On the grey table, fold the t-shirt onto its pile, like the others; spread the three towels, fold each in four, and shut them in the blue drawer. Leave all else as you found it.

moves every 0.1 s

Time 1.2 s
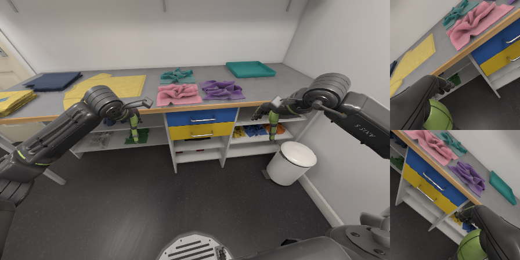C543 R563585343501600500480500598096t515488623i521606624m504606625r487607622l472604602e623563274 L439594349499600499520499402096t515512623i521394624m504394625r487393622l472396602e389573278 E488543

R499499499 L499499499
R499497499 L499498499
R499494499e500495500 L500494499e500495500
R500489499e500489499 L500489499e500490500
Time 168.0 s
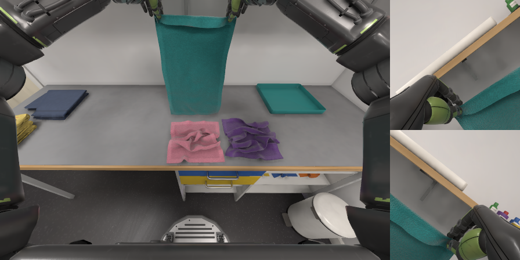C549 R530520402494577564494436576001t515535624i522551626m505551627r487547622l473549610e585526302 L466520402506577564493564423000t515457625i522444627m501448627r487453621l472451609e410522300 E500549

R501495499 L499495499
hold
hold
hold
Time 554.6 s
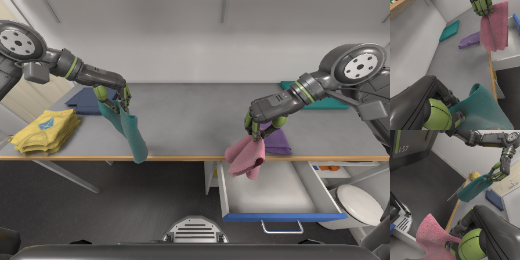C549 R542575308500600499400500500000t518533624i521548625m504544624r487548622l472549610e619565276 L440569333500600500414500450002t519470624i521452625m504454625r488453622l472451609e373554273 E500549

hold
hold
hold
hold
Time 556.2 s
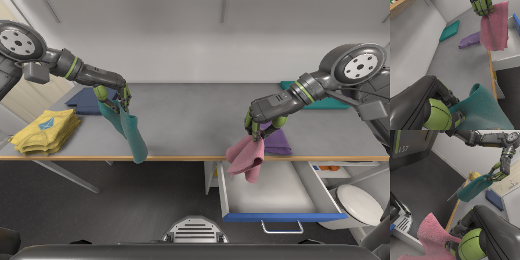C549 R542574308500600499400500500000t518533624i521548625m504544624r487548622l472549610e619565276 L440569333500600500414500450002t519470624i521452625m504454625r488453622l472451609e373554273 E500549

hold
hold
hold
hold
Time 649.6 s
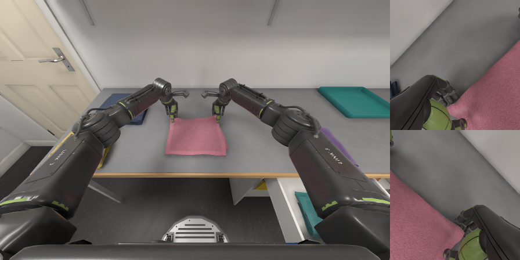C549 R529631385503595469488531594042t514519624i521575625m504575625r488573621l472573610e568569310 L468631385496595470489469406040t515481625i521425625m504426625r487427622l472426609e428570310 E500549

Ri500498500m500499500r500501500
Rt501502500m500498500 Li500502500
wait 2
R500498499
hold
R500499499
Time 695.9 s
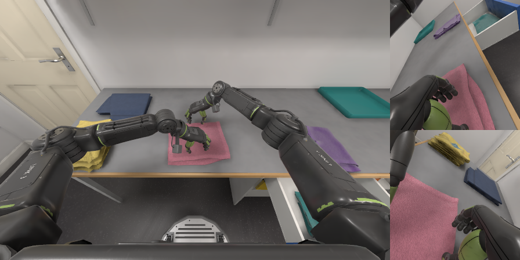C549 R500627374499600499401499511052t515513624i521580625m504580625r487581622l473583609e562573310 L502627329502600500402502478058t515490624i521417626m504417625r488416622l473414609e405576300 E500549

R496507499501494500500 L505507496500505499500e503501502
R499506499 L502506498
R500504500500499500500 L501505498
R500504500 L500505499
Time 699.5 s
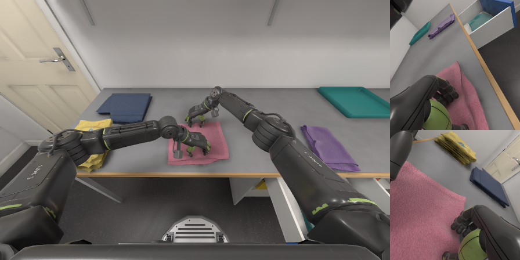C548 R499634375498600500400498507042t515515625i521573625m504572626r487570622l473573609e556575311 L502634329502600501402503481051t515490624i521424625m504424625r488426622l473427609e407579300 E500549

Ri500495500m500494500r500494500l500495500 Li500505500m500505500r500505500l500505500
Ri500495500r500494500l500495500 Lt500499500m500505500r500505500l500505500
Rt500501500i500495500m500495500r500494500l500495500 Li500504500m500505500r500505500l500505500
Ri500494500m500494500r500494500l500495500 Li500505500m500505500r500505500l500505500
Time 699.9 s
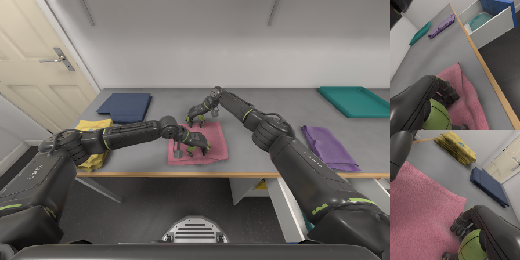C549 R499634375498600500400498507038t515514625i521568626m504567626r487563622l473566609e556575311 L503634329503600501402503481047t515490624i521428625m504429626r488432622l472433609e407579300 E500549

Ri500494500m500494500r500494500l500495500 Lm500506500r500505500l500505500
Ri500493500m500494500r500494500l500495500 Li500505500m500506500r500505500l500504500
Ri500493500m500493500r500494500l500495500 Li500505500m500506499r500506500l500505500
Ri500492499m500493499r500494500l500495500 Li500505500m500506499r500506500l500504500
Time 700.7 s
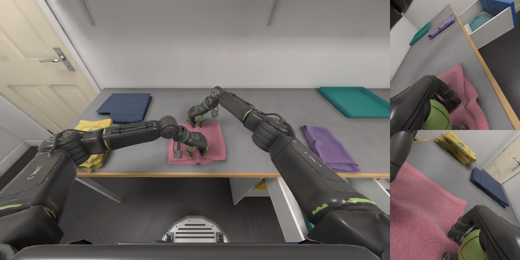C549 R498634375498600500400498507026t515514625i521555626m504555626r487548621l473554609e556575311 L503634329503600501402503481036t515490624i521439626m504440626r488446622l472445609e407579300 E500549

Ri500493499m500493499r500498500l500495500 Li500507499m500506499r500506499l500505500
Ri500493498m500493499l500496500 Li500507499m500506499r500506499l500505500
Rt502525496i499490496m501494497 Li500507499m500506499
Rt504542488i498483492m501490494 Li500506500m500505500
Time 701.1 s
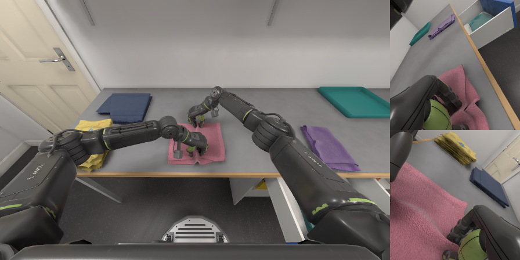C549 R499634375498600500400498507010t516522624i521546624m504549625r487547621l473549609e556575311 L503634329503600501402503481029t516490624i521446626m504446625r487452621l472450609e407579300 E500549

Rt505552479i497478488m502487492 Li500505500m500505500
Rt505545479i497477487m502486493 Li500506499m500505500
Rt505544479 Li500506498m500506500
Rt505544478 Lt500481499i499506498m501503499
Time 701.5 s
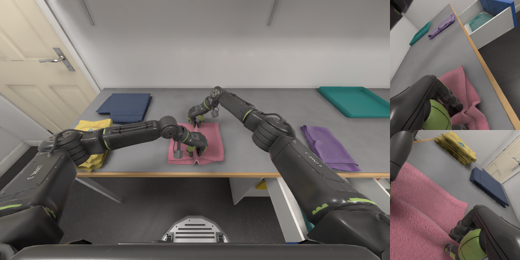C549 R499634375498600500400498507004t517528624i521547624m503548626r487547621l473549609e555575311 L503634329503600501402503481024t516490624i521452625m504451626r488453621l472451609e407579300 E500549

Rt505545477 Lt502463493i498513494m501507496
Rt505545477m502486492 Lt504449483i497521489m501511493
Lt505452479i498523487m501513493
Rt505545477 Lm500513494
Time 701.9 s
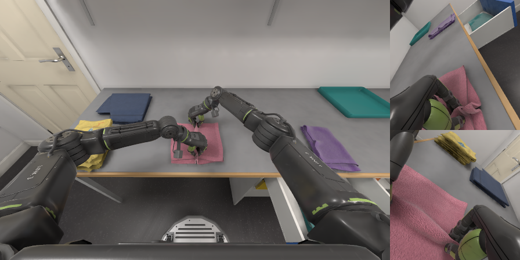C549 R499634375498600500400498507004t517529624i521547625m504548626r487547621l473549609e556575311 L502634329503600501402503481005t515474623i521454624m506453624r488453621l472451609e407579300 E500549

Lt505457480
Lt506456479m500513493
Lt506455479
Lt506455478
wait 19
R500499498 L500499497500500501500
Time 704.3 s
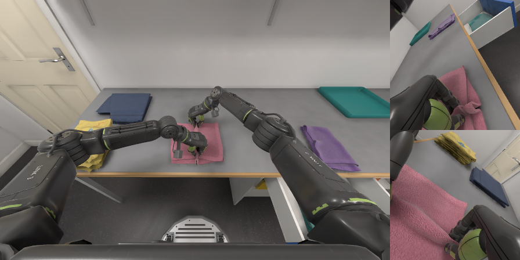C549 R499634375498600500400498507004t517529624i521547625m504548626r487547621l473549609e556575311 L502634329503600501402503481005t515472624i521453624m505453625r487452621l472451609e407579300 E500549

R500494498 L500495497
R500490498500501499500 L500491498499501501500i497524486
R500487498t504545477e504491502 L500487498
R501486498 L501485498500501501500
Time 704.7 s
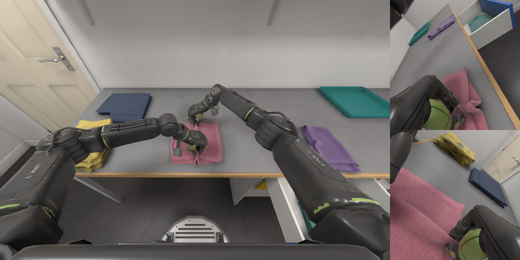C549 R499631375499600500400499508003t517530624i521548625m504549626r487547621l473549609e558574310 L502631328501600500402501482004t516472624i521452625m505453625r487452621l472451609e407577300 E500549

R501485499 L501486498
R501487499500501500500 L501488499
R500489499500501499500 L500490499500500501500
R500493499 L500493499
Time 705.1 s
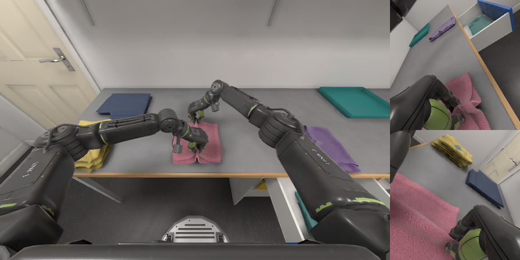C549 R499626375500600500400500509003t517530624i521548625m504549626r487547621l473549609e559571311 L502626328500600500402500482004t516472624i521452625m505453625r487452621l472451609e407575301 E500549

hold
hold
hold
R501493499500501501500 L501493498500501501500
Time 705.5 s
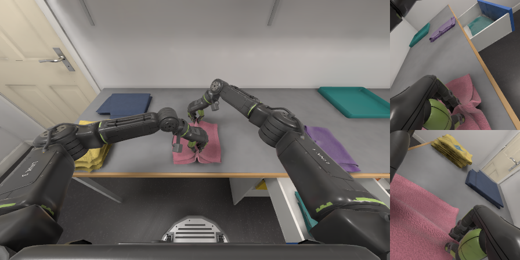C549 R499625375500600499400500509003t517530624i521548625m504549626r487547621l473549609e559571311 L502626328500600500402500483004t516472624i521452625m505453625r487452621l472451609e407575301 E500549

R501487499500501503500 L501487498500501503500
R501483498500502503500 L501483498500501503500
R500482498500502503500 L501482498500501503500
R499480499500502504500 L500480499500502504500
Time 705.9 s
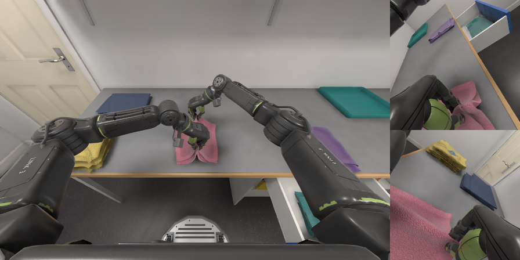C549 R498618375495600499401495512003t517530624i521548625m504549626r487547621l473549609e563570311 L502618328495600500401496485004t516472624i521452625m505453625r487452621l472451609e408571303 E500549

R499479498500502504500 L499478498500502505500
R499477497500502506500 L499476498500501507500
R498474497500501509500 L499474496500501509500
R497471495500500510500e510496499 L498472495499500510500
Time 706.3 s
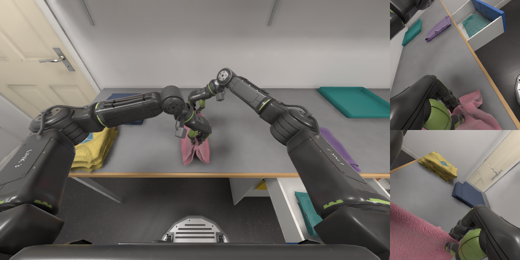C549 R497608374484599500402484514003t517531624i521548625m504549627r487547621l473549609e567568311 L501608327484599501402485486004t516472624i521453625m505453625r487452621l472451609e411563306 E500549

R497471494500500511500e511497499 L497471494499500511500e512472508
R496474494500500511500 L496474494500500511500
R496480495500500511500 L496480494500500511500
R497488497500500512500 L497488496500500512500
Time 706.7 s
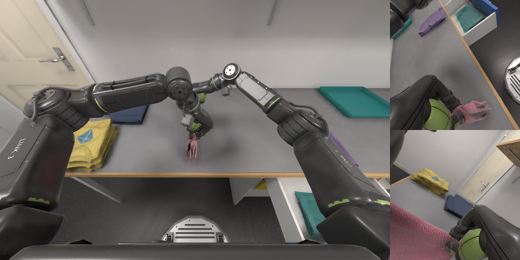C549 R494597372468595500406468514003t517532624i521549625m504550627r487547621l473549609e572568310 L499598326468595500406469486004t516472624i521453625m505454625r487452621l472451609e417552310 E500549

R499496498500500513500 L499496498500500514500
R501501499500500514500 L500501499500500514500
R501503499500500514500 L501502499500500514500
R501505499500500513500i496473485 L501505498500500513500
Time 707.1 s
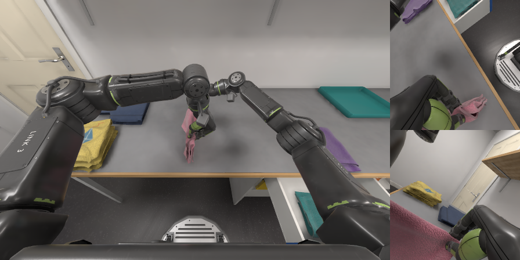C549 R494598372449586499415450514003t517533624i521550626m504550628r487547621l473549609e574576307 L498598326449586500415450486004t516472624i521453624m505454625r487452621l472451609e426547312 E500549

R501506499500501511500 L501506498500500511500
L500503499500500506500
R499500499500500502500 L499500499
hold
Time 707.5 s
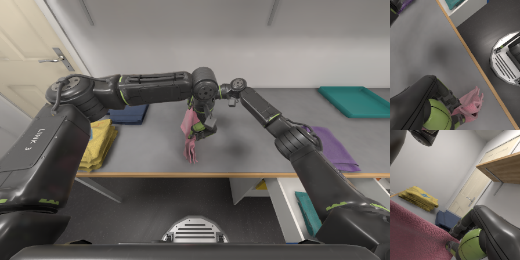C549 R494599372442582500419443514002t517533623i522550626m504551628r487547621l473549609e574581305 L498599326443582500419444486004t516472624i521453624m505454625r487452621l472451609e431546313 E500549

hold
hold
R500499499
hold
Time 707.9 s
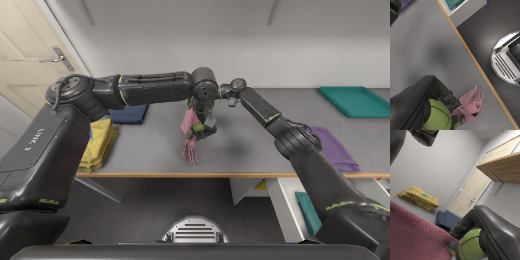C549 R494600372442582500419443514002t517533623i522550626m504551628r487547621l473549609e574581305 L498599326443582500419444486004t516472624i521453624m505454625r487452621l472451609e431546313 E500549

hold
hold
hold
hold
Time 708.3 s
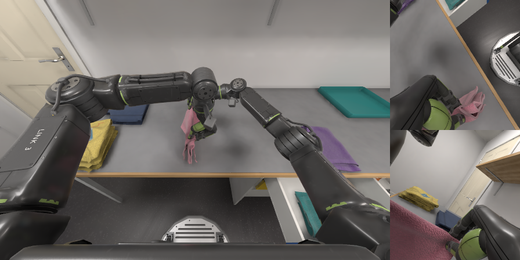C549 R494600372442582500419443514002t517533623i522550626m504551628r487547621l473549609e574581305 L498599326443582500418444486004t516472624i521453624m505454625r487452621l472451609e431546313 E500549

hold
hold
hold
hold
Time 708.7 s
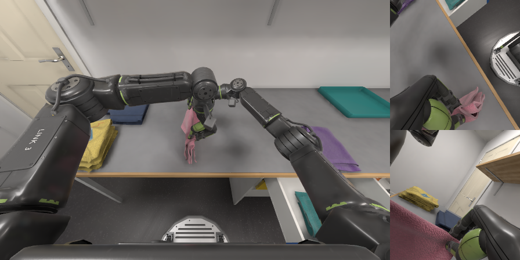C549 R494600372442582500419443514002t517533623i522550626m504551628r487547621l473549609e574581305 L498599326443582500418444486004t516472624i521453624m505454625r487452621l472451609e431546313 E500549

hold
hold
hold
hold
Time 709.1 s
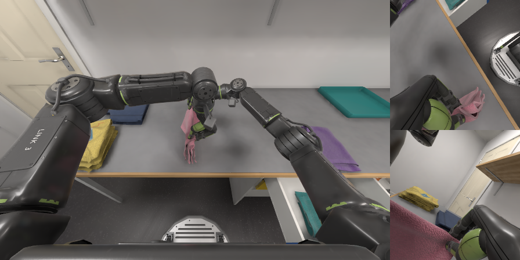C549 R494600372442582500419443514002t517533623i522550626m504551628r487547621l473549609e574581305 L498599326443582500418444486004t516472624i521453624m505454625r487452621l472451609e431546313 E500549

R503505499 L504505499
R507511499 L508512499
R511514499 L511514499
R514513499 L513512498
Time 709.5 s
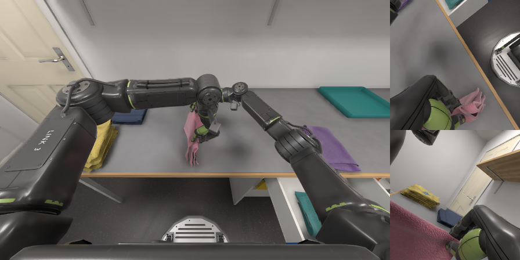C549 R497605372442582500419443514002t517533623i522550626m504551628r487547621l473549609e574583304 L501604326443582500418444487004t516472624i521453624m505454625r487452621l472451609e434548313 E500549

R517510499 L516510498
R519507499e508500497 L519508498
R522506499e509499497 L523506499
R525506499e509500496 L525506499
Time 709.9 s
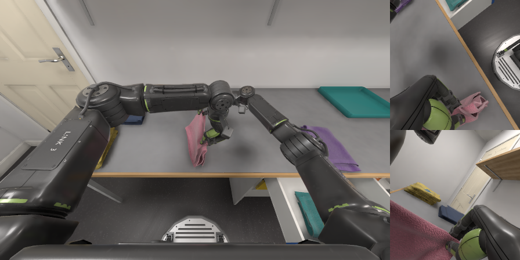C549 R506608372442582500419443514002t517533623i522550626m504551628r487547621l473549609e578584302 L511608326443582500419443486004t516472624i521453624m505454625r487452621l472451609e442551314 E500549

R526507499 L526507499
R526508499 L526508499
R525509499 L526509498
R525511499 L525510498e529503496
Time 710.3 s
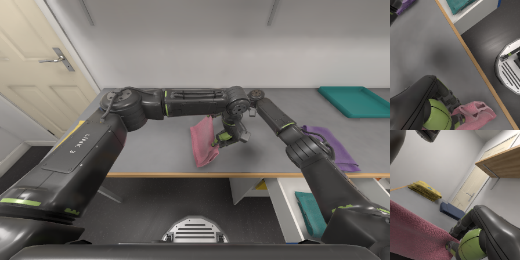C549 R518613372442582500419443514002t517533623i522550626m504551628r487547621l473549609e582585300 L522613326443582500419443486004t516472624i521453624m505454625r487452621l472451609e454553313 E500549

R523512499501500498500 L523513499500500499500
R521514499501500497500 L521514499500500497500
R518515499500500497500 L519515499500500497500e517516495
R516515499500500497500 L517516499500500497500e514522494
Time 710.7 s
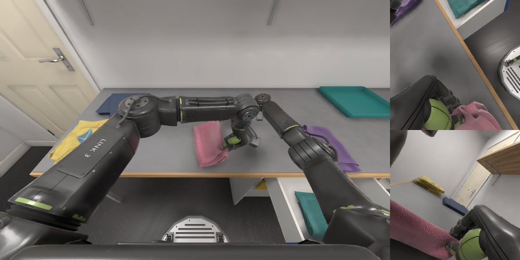C549 R528620372445584500417446514002t517533623i522550626m504551628r487547621l473549609e584585299 L532619326445584500417446487004t516472624i521453624m505454625r487452621l472451609e463557311 E500549

R514514499500500496500 L514515499500500496500e510519495
R512513499500500495500 L512513499501500495500
R510511499500500495500 L510512499501500495500
R508509499500500495500 L508510499500500495500
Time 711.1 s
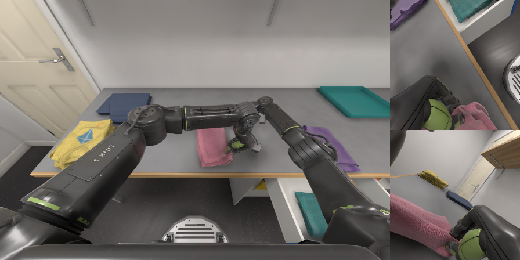C549 R533626372451587500414452514003t517533624i522550625m504550628r487547621l473549609e584585299 L537626326451587500413452486004t516472624i521453625m505454625r487452621l472451609e466564309 E500549

R507509499500500495500 L507509498500500496500
R506508498500500496500 L506508499500500496500
R505507498501500496500 L504507499500500496500
R504506499501500496500 L503506499500499496500
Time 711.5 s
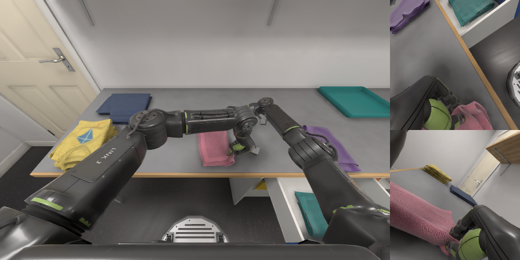C549 R537630372456590500411457514003t517532624i522550625m504550628r487547621l473549609e584585299 L540630326457590500411457487004t516472624i521453625m505454625r487452621l472451609e466567309 E500549

R501503499
L500500499
hold
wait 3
L498499499
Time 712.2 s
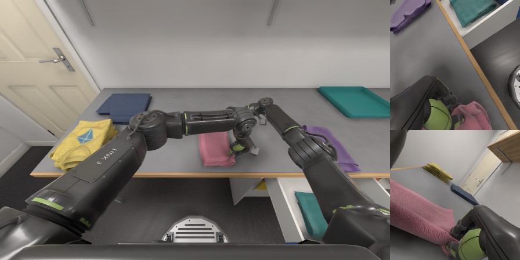C549 R537631372457590500410458514003t517532624i522550625m504550628r487547621l473549609e584585299 L541631326458591500410458486004t516472624i521453625m505454625r487452621l472451609e466568309 E500549

hold
hold
hold
Rt504538481i497478488m501487491r500503501l499502500 Lt504460481i497520489m500508494r500498501l500498501
Rt501519493i499499499m500504498r500509501l498511501 Lt502478493i500500499m499493499r499487502l498489502
